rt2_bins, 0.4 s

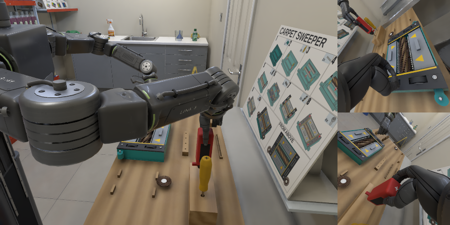R 592 -193 217, 4 -1 -100, 29 96 0, 36, tips 13 13 105, 21 60 105, 6 61 104, -9 36 47, -18 35 43. L 483 224 100, 0 0 -100, -17 99 0, 0, tips 14 -33 90, 16 -43 92, 6 -36 59, -9 -34 52, -18 -33 47. Base. Camera 397 -694 548, 16 88 -44, 99 -17 1

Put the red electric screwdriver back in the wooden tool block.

0 128 128 182 128 128 128 191 128 128 128 128 128 128 128 128 128 128 128 128 128 128 128 128 128 121 109 125 126 254 128 128 128 128 128 128 128 128 128 128 128 128 128 128 128 128 128 128
